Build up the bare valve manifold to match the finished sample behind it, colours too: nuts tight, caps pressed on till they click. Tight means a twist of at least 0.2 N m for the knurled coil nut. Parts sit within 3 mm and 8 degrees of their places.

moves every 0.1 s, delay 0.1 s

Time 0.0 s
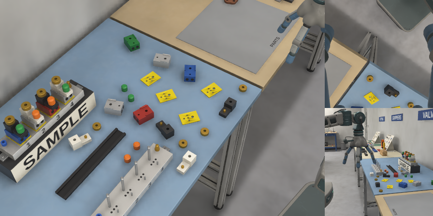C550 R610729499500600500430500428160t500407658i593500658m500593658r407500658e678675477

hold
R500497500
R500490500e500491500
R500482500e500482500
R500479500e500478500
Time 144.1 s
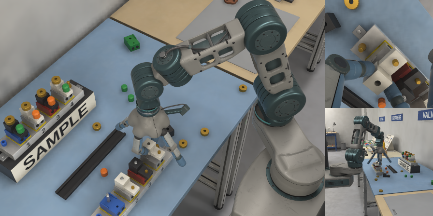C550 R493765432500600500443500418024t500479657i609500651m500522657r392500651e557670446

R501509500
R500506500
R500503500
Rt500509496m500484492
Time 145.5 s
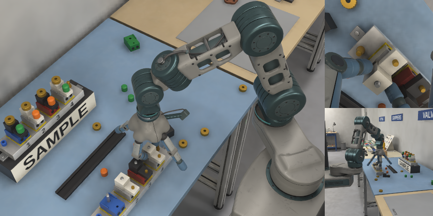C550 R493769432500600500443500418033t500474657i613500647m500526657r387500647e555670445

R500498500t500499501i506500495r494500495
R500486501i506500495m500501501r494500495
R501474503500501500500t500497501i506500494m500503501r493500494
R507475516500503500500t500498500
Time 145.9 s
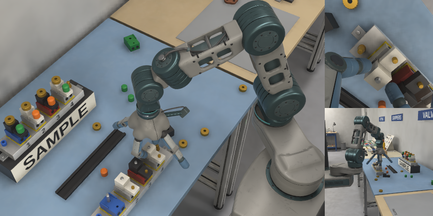C550 R493765432499600500443500418036t500473658i620500642m500527657r380500642e556670446

R513484530500507499500m500502500
R517500539500511499500
R518515542500514500500i501500499
R518524542500514500500e511504513
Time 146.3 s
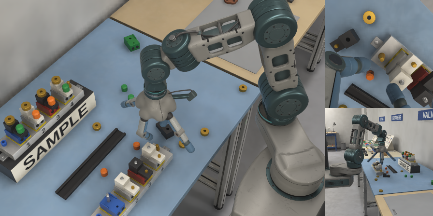C550 R498761445500600500434500425040t500471658i623500639m500529658r376500638e564668450

R518526539500514500500e507505512
R514525529500510500500e502505509
R507523517500505500500
R503514508
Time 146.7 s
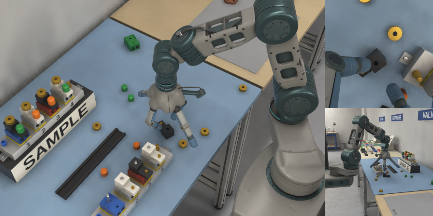C550 R505772460500600500422500438040t500471658i624500638m500529658r376500638e567670455

hold
hold
hold
R500507499
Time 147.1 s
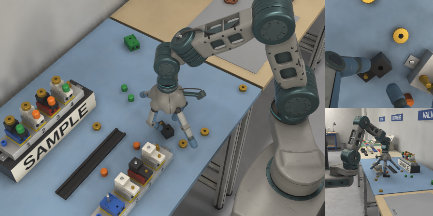C550 R505774461500600500421500438040t500471658i624500638m500529658r376500638e566671455

R500514500
R500518500
R500517500
R500512500
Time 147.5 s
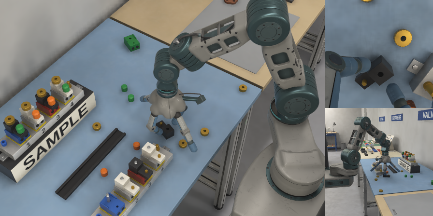C550 R505780461500600500421500438040t500471658i624500638m500529658r376500638e563672456

R500507500
R500503500
hold
hold
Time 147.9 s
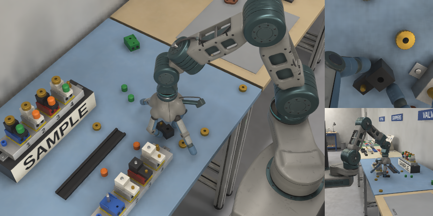C550 R505783461500600500421500438040t500471658i624500638m500529658r376500638e561673456

Rt500512500m500488500
hold
Rt500509500m500491500
Rt500502497i499500500m500495496r501500500
Rt500507494i496500503m500486491r504500503
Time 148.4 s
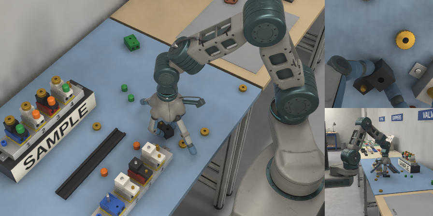C550 R505783461500600500421500438026t500478659i624500638m500523659r376500638e562673456

Rt500512492i493500506m500479487r507500506
Ri493500505m500481490r507500505
Rt500513494i493500505r507500505
Ri493500505r507500505
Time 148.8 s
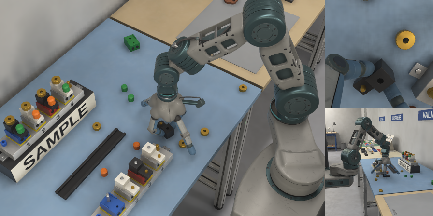C550 R505783461500600500421500438024t500478656i618500643m500522656r382500643e561673456

Ri493500505r507500505
Ri493500505r507500505
R500493500i493500505r507500505
R500480500i493500504r507500504
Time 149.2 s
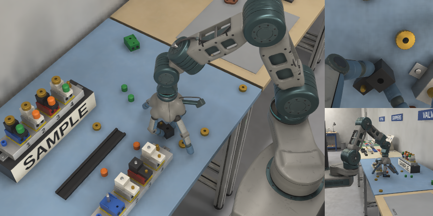C550 R505783461500600500421500438024t500478656i610500649m500522656r390500649e561673456

R499464499500502500500i492500504r508500504
R498450496500506500500i492500504r508500504
R492451486500517500500
R483464471500533499500
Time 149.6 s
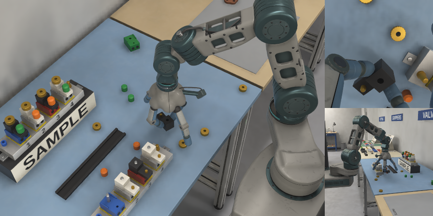C550 R505769460499600500419499441024t500478656i601500653m500522656r399500653e568669455

R476479460500544499500
R475489458500548499500
R477494460500549500500
R478497462500549500500
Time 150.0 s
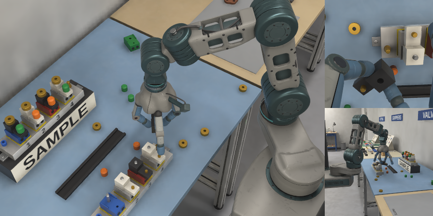C550 R496758445500600500400500496024t500478656i598500655m500522656r402500655e564668450

R478497462500548500500
R479496463500548501500e479508487
R479496464500548501500e478508486
R480497464499549501500
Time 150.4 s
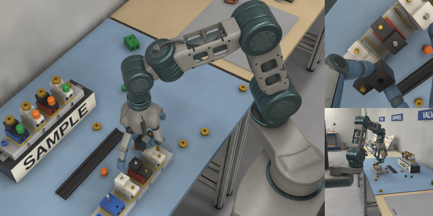C550 R487757429501600501423500563024t500478656i598500655m500522656r402500655e554670444

R478497462499549501500
R478496462500548501500
R478496461500548500500
R475497457500548500500
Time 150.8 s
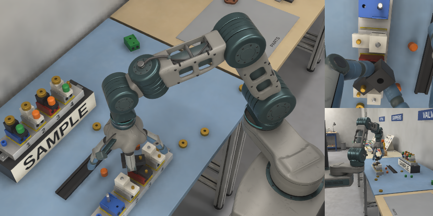C550 R478755413500600500484500599024t500478656i598500655m500522656r402500655e543673437

R476500459500543501500
R480505465500533501500
R487507477500520501500
R494507490500508501500
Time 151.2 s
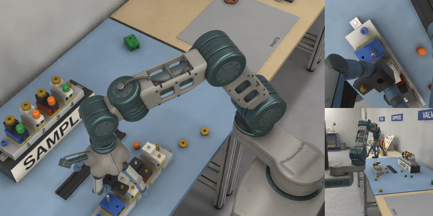C550 R468755396501600500544499590024t500478656i598500655m500522656r402500655e532676426

R499504498499502501500
R501503501
hold
hold
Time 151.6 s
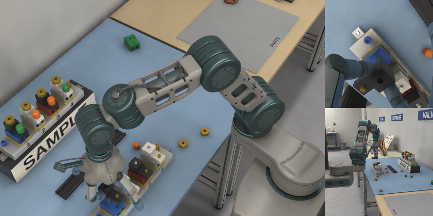C550 R466758394500600500551500586024t500478656i598500655m500522656r402500655e530677425

hold
hold
R501502499500501500500
R501504499
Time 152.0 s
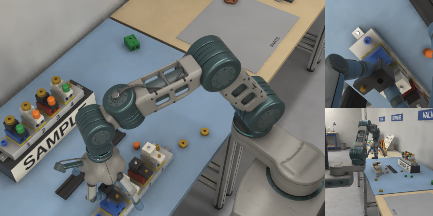C550 R466758394500600500552500586024t500478656i598500655m500522656r402500655e530677425

R501504500500501500500
R500503500
R500503500
R500504500
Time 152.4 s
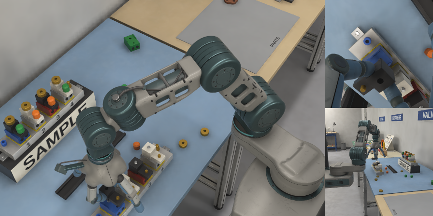C550 R466760394500600500552500585024t500478656i598500655m500522656r402500655e530678425

R500504500
R500504501
R500504501
R500504500
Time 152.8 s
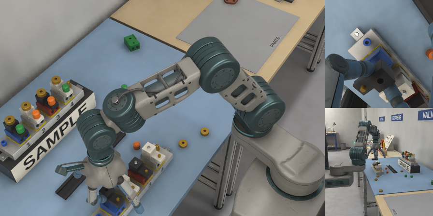C550 R466762394500600500552500585024t500478656i598500655m500522656r402500655e529678424

hold
R500501500
hold
hold
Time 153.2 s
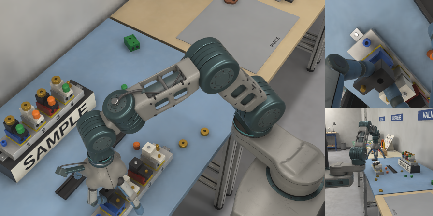C550 R466763394500600500552500585024t500478656i598500655m500522656r402500655e529678424

R500504500
R500509500
R500512500e497507500
R500512500
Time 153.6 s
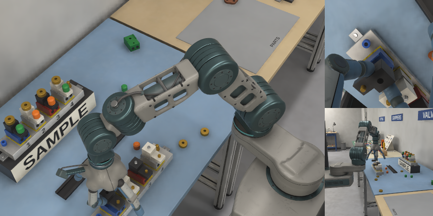C550 R466765394500600500552500585024t500478656i598500655m500522656r402500655e528679424

R500509500500500500500
R500506500
R500504500
Rt500509496i499500501m500485493r501500501
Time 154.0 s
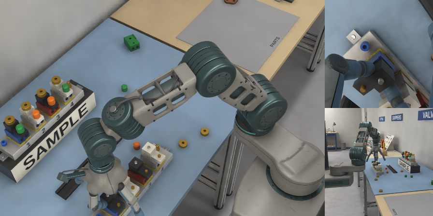C550 R466769394500600500552500585024t500478656i598500655m500522656r402500655e528681424

Rt500503499i499500500m500495498r501500500
Rt500499500i500500499m500501500r500500499
Rt500497500i501500500m500503500r499500500
Rt500498500i501500500m500502500r499500500
hold
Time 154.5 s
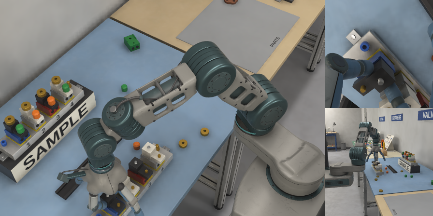C550 R466769394500600500552500585029t500476657i599500655m500524657r401500655e527681424

hold
Rt500499500i510500494m500501500r490500494
Rt500498500i515500491m500502500r485500491
Rt500498501i515500491r485500491
Ri513500491m500502501r487500491
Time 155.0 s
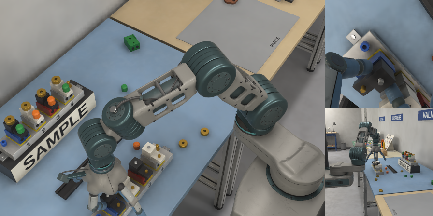C550 R466769394500600500552500585033t500474657i609500650m500526657r391500650e527681424

R500498500i511500492r489500492
R500490500i509500492r491500492
R500482500
R500480500i503500497r497500497
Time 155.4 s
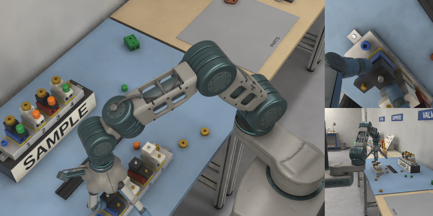C550 R466766394500600500552500585035t500473658i622500640m500527658r378500640e528680424

R500482500
R500489500
hold
hold
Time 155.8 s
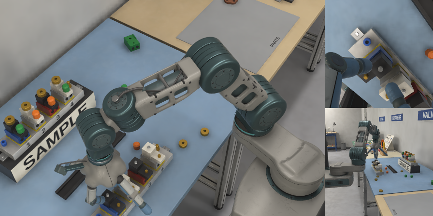C550 R466760394500600500552500585035t500473658i624500639m500527658r376500639e529678425

hold
Rt500496501i499500501m500503501r501500501
Rt500480505i492500506m500519505r508500506
Rt500461505i481500513m500543505r519500513
Rt500448500i474500516m500557500r526500516
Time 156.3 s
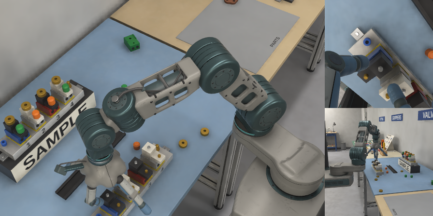C550 R466760394500600500552500585056t500461661i620500642m500537661r381500642e529678425

Rt500453495i477500513m500549495r523500513
hold
Rm500514496
Rt500496499
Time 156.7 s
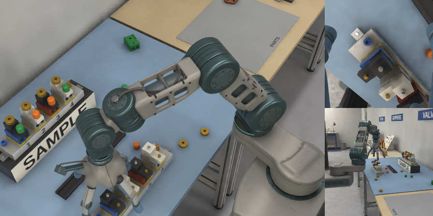C550 R466760394500600500552500585160t500408658i595500657m500591658r406500657e529678425

hold
R505495506t500512500i487500500m500488500r513500500
R513486515t500512500m500488500
R524486527t500511500i488500500m500489500r511500500
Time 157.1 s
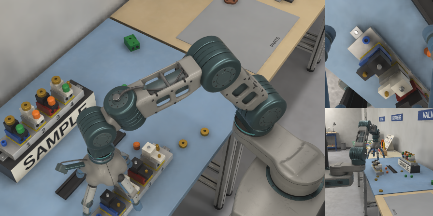C550 R468759395500600500552500585156t500413658i588500658m500588658r412500658e530678425

R533495537t500510499i489500499m500490499r511500499
R539503543t500511500i488500500m500490500r512500500
R540506544t500511500i488500500m500490500r512500500
R540508544t500512500i488500500m500489500r512500500
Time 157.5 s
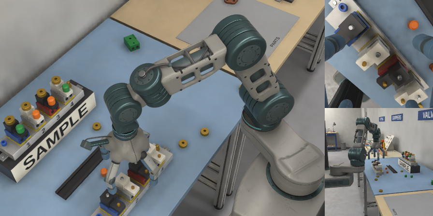C550 R482757411499600500552501585129t500427658i573500657m500575658r427500657e544672435

R540509544t500511500i488500500m500489500r512500500
R540508545t500511500i488500500m500489500r512500500
R540507545t500512500i488500500m500489500r512500500
R540508544t500512500i488500500m500489500r512500500
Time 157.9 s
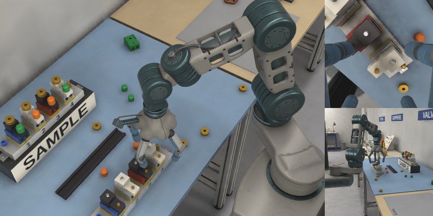C550 R499761430499600500552501585103t500441658i559500658m500563658r440500658e562667446

R540508544t500512500i488500500m500489500r512500500
R540508544500494499500t500512500i488500500m500488500r512500500
R540508544500482499500t500513500i488500500m500488500r512500500
R540508544501472499500t500513500i488500500m500487500r512500500
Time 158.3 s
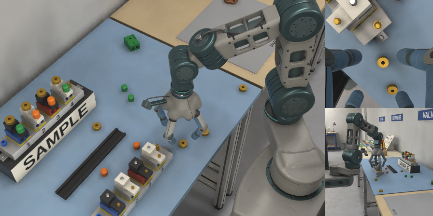C550 R519765451500600499542501591070t500458658i544500658m500548658r456500658e582665453

R540508544501466500500t500513500i488500500m500487500r512500500
R539508544500463500500t500506500i488500500m500487500r512500500
R540508544500461499500t500506500i494500500m500487500r506500500
R539508544501459499500i494500500m500493500r506500500
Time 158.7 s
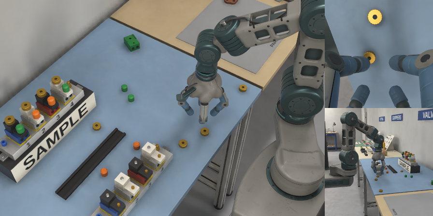C550 R534768468500600499497501600046t500469658i532500658m500534658r468500658e592665454

R540508544501458500500t500502499i498500499m500498499r502500499
R540508544500458500500t500505498i492500497m500493497r508500497
R540508544500459500500t500501500i498500500m500498500r502500500
R539508544501461499500e511504509
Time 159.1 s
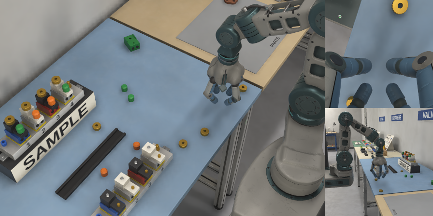C550 R552772487500600499440501580034t500474657i526500656m500527657r473500656e600665454

R539508544501463500500m500501501
R536510539501469500500
R528512532501477500500
R518510520501486499500
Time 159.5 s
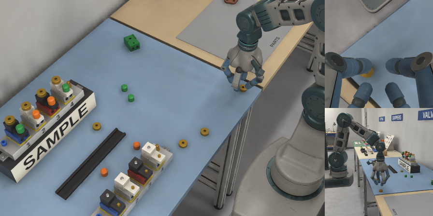C550 R568776504500600499409500541035t500473658i527500657m500527658r473500658e604667459

R508504509
hold
hold
hold
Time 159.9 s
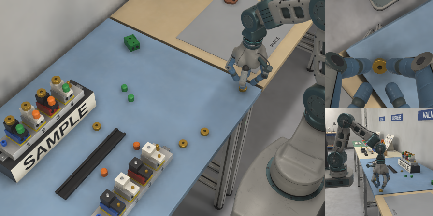C550 R571778508500600500406500534035t500473658i527500658m500527658r473500658e604668462

hold
hold
R499500499
hold
hold
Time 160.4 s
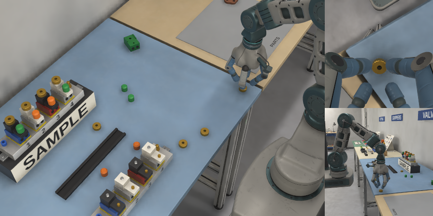C550 R571778508500600500406500534035t500473658i527500658m500527658r473500658e604668462

hold
R500507500
R499515500
R499518500
R500516500
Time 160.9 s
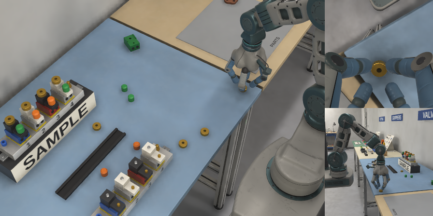C550 R571781508500600500406500534035t500473658i527500658m500527658r473500658e603668464

R500512499
R500508499
hold
hold
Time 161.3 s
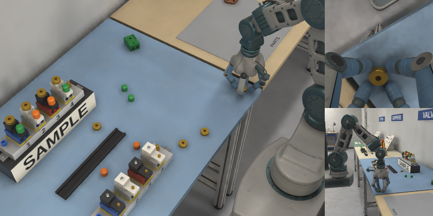C550 R570786508500600500406500534035t500473658i527500657m500527657r473500657e600670467

Rt500511500i489500500m500489500r511500500
Rt500504498i495500498m500495498r505500498
Rt500508496i488500495m500489495r512500495
Rt500509495i485500493m500485493r515500493
